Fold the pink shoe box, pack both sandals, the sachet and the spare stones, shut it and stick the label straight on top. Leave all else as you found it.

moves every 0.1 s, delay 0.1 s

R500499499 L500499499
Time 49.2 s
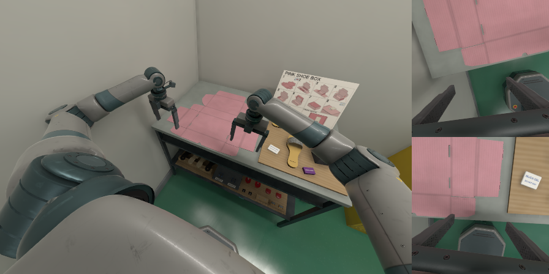C549 R551642358500600500586500448128e605583292 L447638392500600500586500448128e383583338 E531549

R500497498 L500497499
R500492498e498493501 L500492499e502495501
R500485498e498486501 L500485498e502488501
R501477499e498478501 L500476498e502480501
R500470498e498473501 L500469498e502475502
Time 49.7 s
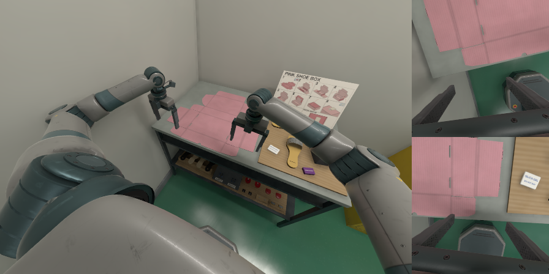C549 R551642358500600500586500448128e605583292 L447637392500600500586500449128e383583338 E531549

R500465498e498470502 L500465498e502472502
R500466498e498470502 L501466499e502472502
R500469499e498471501 L501468499e503474502
R500471499e498472501 L501470499e503474501
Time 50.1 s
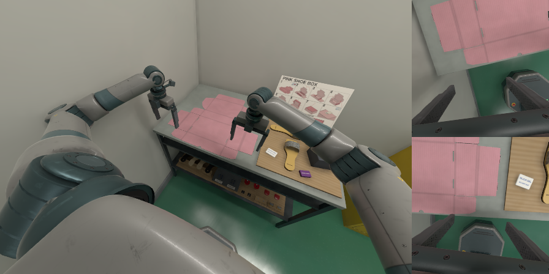C549 R551640358500600500586500448128e605582293 L447636392500600500586500449128e383582338 E531549

R500471499e498471501 L500470499e502474501
R500471498e498472501 L500471498e502474501
R501471498e498472501 L500471498e502474501
R501471498e498472501 L500471498e502474501
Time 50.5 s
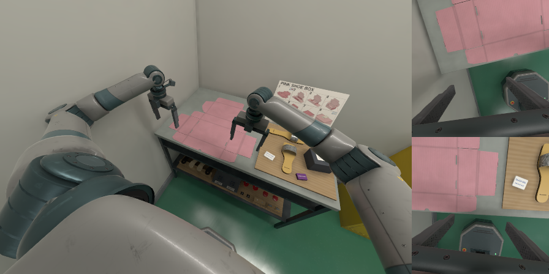C549 R551640358500600500586500448128e605582292 L447636392500600500586500449128e383582338 E531549

R501471499e498472501 L500470498e502473501
R500471499e498472501 L500471498e502474501
R500472499e498472501 L500471498e502474501
R500471498e498472501 L501471499e503474501
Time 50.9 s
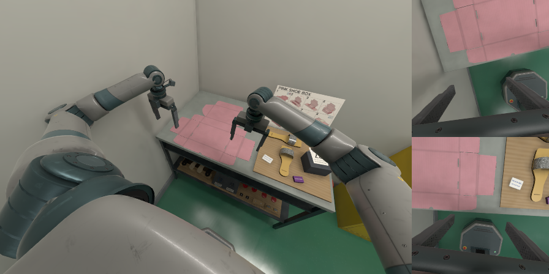C549 R551640358500600500586500448128e605582292 L447636392500600500586500449128e383582338 E531549

R500474498e498473501 L501474499e503474501
R500479498e498477500 L501479499e502478501
Re498485500 L500487498e502486500
R501494498
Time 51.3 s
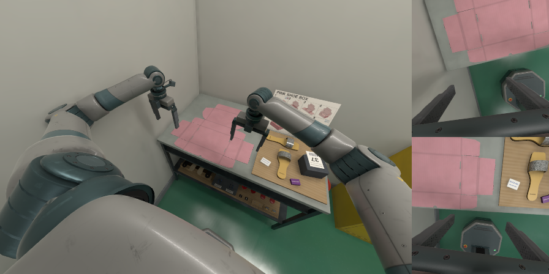C549 R551641358500600500586500448128e605583292 L447637392500600500586500449128e383582338 E531549

hold
hold
hold
R501501494508492516460 L524510513505504497460
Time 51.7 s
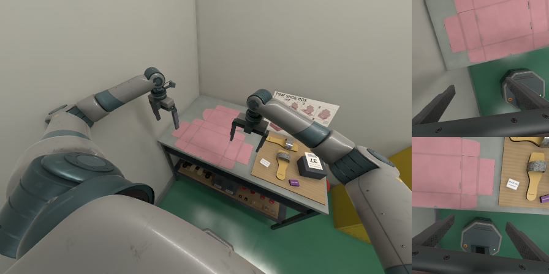C549 R551642358500600500586500448128e605583292 L447638392500600500586500449128e383583338 E531549

R505504490517484529460 L547522527510508494460
R524510488528479533460 L565533536513511492460
R545513490536479526460 L570536537513511493460
R557520493541481510460 L564535532512510494460
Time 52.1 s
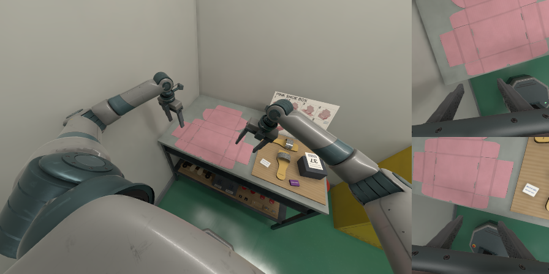C549 R555645356473595516589531466072e619592280 L461645400506599508581500442069e390590341 E531549

R558526497541483494460 L556533528511509495460
R550532507536489480460 L551529528511506494460
R545536520526497473483 L552527532511503494486
R547538536513511472500 L560527539512499492500
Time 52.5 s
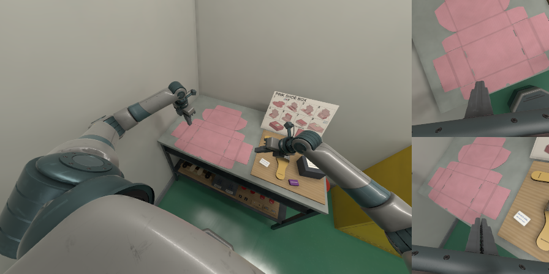C549 R571653357472583549594534496000e634605253 L478656411513597519576502435000e401600345 E531549

R552539545500526476500 L569529544512496490500
R551541538488543482500 L576535541511493490500
R544539522481552488500e441505563 L576539533509492490500
R528527507483543493500e452501550 L556530520
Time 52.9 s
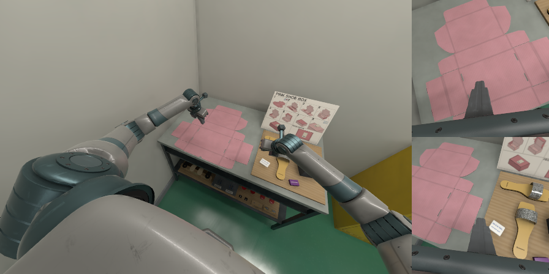C549 R587667369507586550595510470000e626610258 L500666424522593530579501438000e419610347 E531549

R515512499 L532516509504496496500
hold
R502498497499504499500
hold
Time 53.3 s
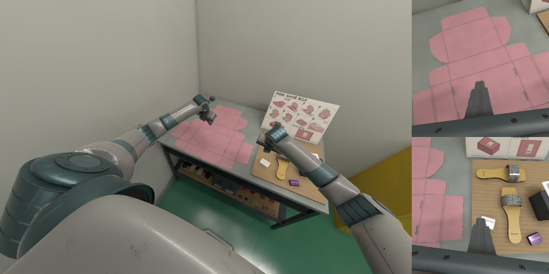C549 R592672369524591535582501443000e615610269 L510672428524591534582500442000e431615347 E531549

hold
hold
B503501502
B510504506
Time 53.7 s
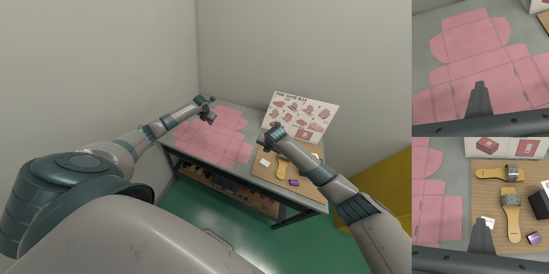C549 R593672370524591535582500442000e614610270 L511672428524591535582500442000e431615347 E531549

L500499499 B521509512
B531513518
B540517524
B546519527
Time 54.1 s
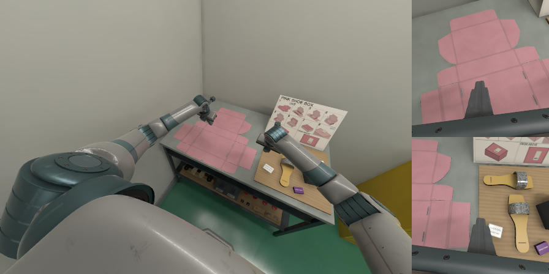C549 R593672371524590535582501442000e614610269 L511672429524590535582501442000e432616347 E531549

B548521528
B547520528
B543519526
B536515523
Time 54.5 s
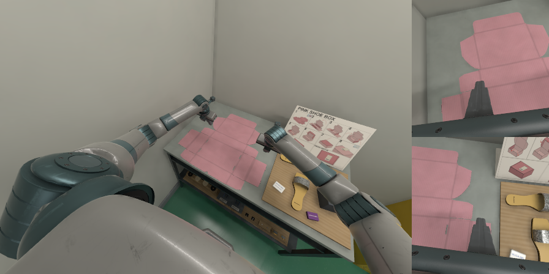C550 R592672370524591535582500442000e614610266 L511672428524591535582500442000e432615344 E531549

B527512517
B517507511
hold
hold
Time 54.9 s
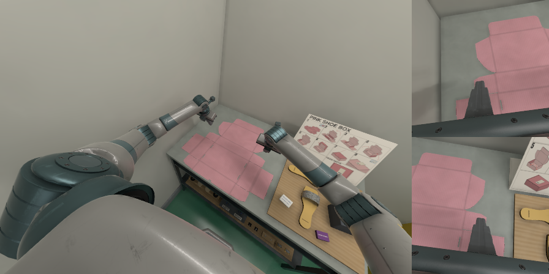C550 R593672369524591534582500442000e615610268 L511672427524591534582500442000e431615345 E531549

hold
hold
hold
hold
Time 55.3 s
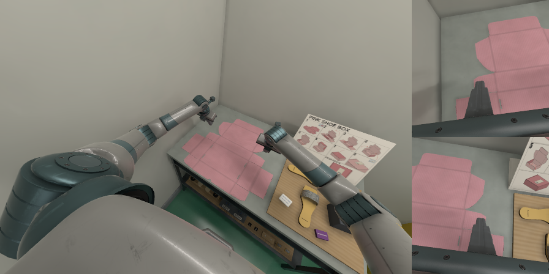C549 R593672370524591535582500442000e615610271 L511672428524590535582500442000e431616348 E531549

hold
hold
hold
hold
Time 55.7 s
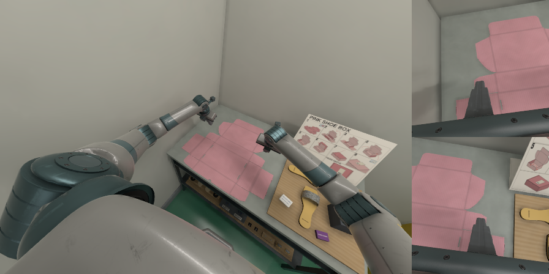C549 R593672370524591535582500442000e614610270 L511672428524591535582500442000e431615347 E531549

hold
hold
hold
hold
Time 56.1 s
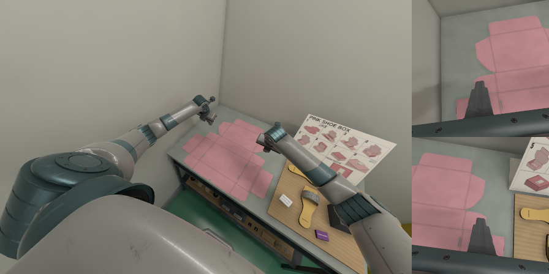C549 R593672370524591535582500442000e614610270 L511672428524591535582500442000e431615347 E531549

E488500
E462501
E428501
E398502
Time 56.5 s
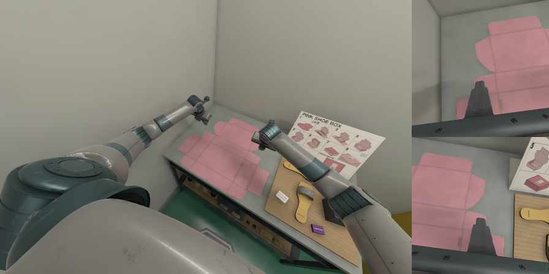C549 R582672376522591537586500449000e611610279 L496672428522591537586500449000e422615341 E527549

E383502
E386502
E408502
E442501
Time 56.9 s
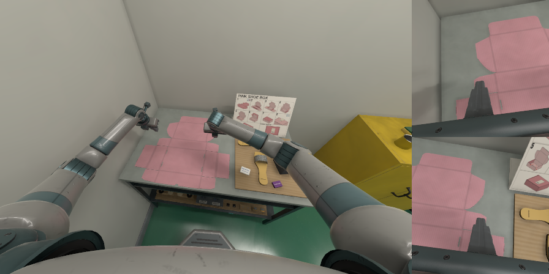C550 R501672397501591542600500497000e574610325 L400672400501591542600500497000e379615288 E498550

hold
hold
hold
hold
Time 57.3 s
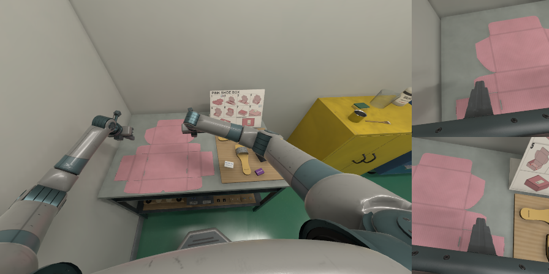C550 R484672396497591542600500507000e564610332 L384672389497591542600500507000e373615276 E492550

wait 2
R513519500 L490518499
R524539501 L478538498
R534556502 L469555498
R534560502 L469559498
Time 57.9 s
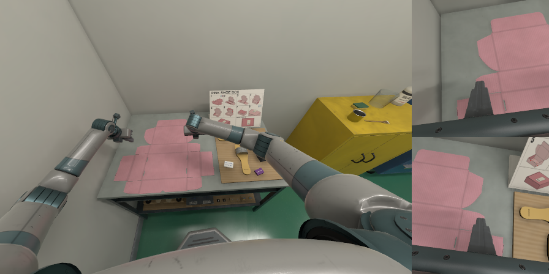C550 R488679396497591542600500507000e566612331 L380679389497591542600500507000e374616275 E492550

R528557502e508518486 L475556498
R519553501e499515488 L483552498
R511546500 L491545498
R505538499 L496539498
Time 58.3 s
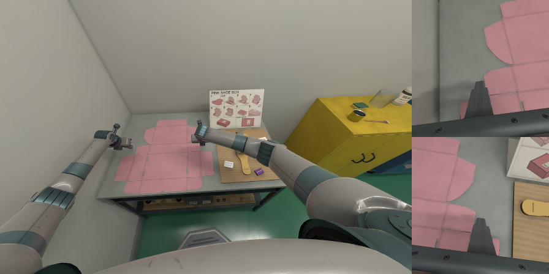C550 R496697397497591542600500507000e570618326 L372697389497591542600500507000e377620276 E492550

R502529498 L499530499
R501521499 L500521499
L501512499
R502506499
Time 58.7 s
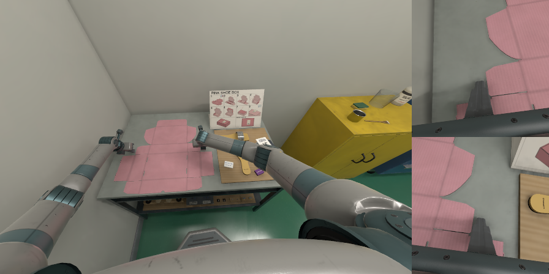C550 R496707397497591542600500507000e567622323 L371707389497591542600500507000e382622278 E492550

hold
hold
hold
Le507504504
L501504499e512508503
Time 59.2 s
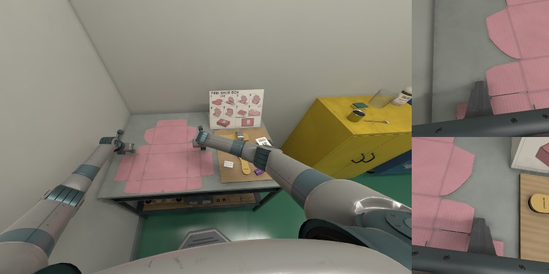C550 R496707398497590543600501507000e566622324 L371707390497590543600500507000e382622279 E492550

Le516512503
Le519513503
Le520513503
hold
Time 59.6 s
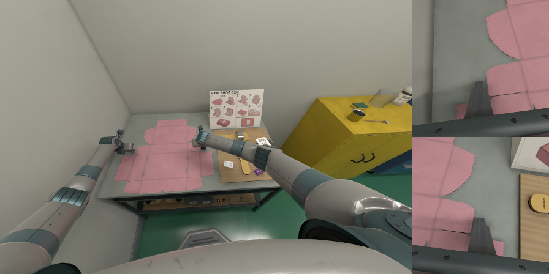C550 R496707398497590543600500507000e566622324 L371707390497590543600500507000e386625279 E492550

hold
hold
hold
R499503498 L505503498
R496502497 L510502498
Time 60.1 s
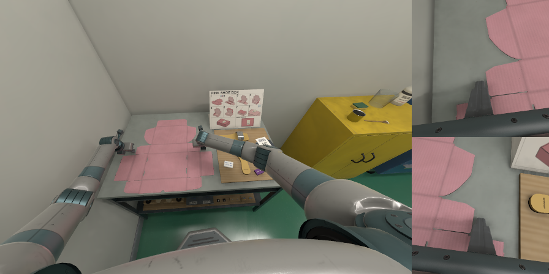C550 R496707398496590543600501507000e566622324 L371707390497590543600500507000e389627279 E492550

R492502496 L514502498
R489502496 L517502498
R488502496 L515502499
R490501497 L511501500
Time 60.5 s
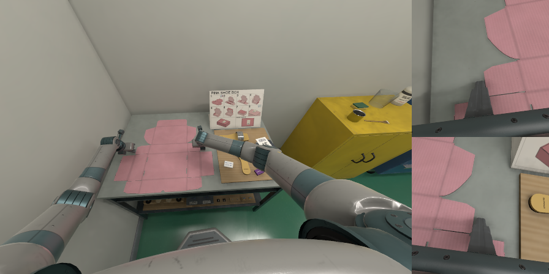C550 R495707398498590543600499507000e564622324 L373707389496590542600501507000e389629278 E492550

R493500497 L507499500
R493497497 L507497500
R493490497 L507490500
R492482497 L508481500
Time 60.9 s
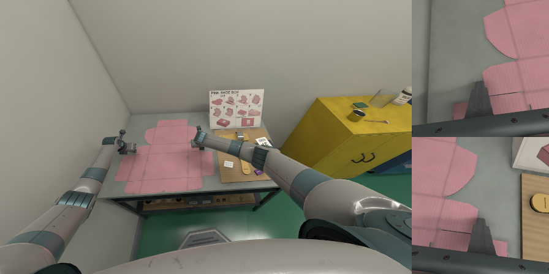C550 R495707397499590543600499506000e564622323 L374707389496591542600502507000e389629277 E492550

R488471497e500490509 L512472500
R484466497 L517467500
R479465497 L522466501
R475467497 L526468502e504501502
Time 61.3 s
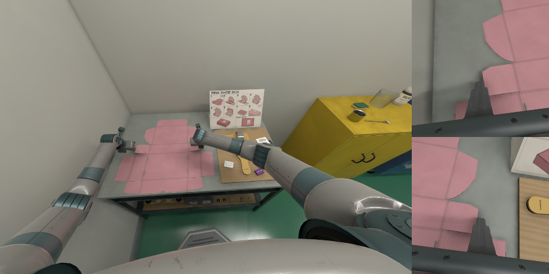C550 R493700397499591542600498506000e565620325 L375700388495591542600502507000e388628275 E492550

R469472496 L531473502500501497500
R464478496500499503500 L536479503500501496500
R459487496499499505500 L541489503500501494500
R454497495499499508500 L546498503500501492500
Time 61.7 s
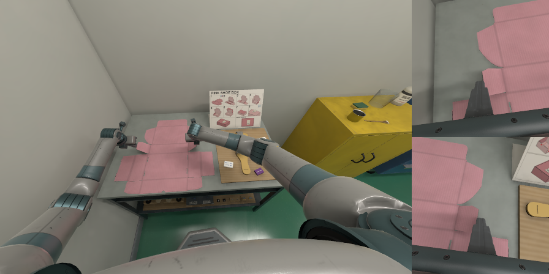C550 R486690397499590543600499506000e561617328 L382690389496591542600501507000e388629276 E492550

R456502497499500510500 L545502503501500490500
R457503496500500512500e478503495 L545502502501500489500
R459508495500500514500e480505494 L544508501501500487500
R462513496500500514500 L542514501501500486500
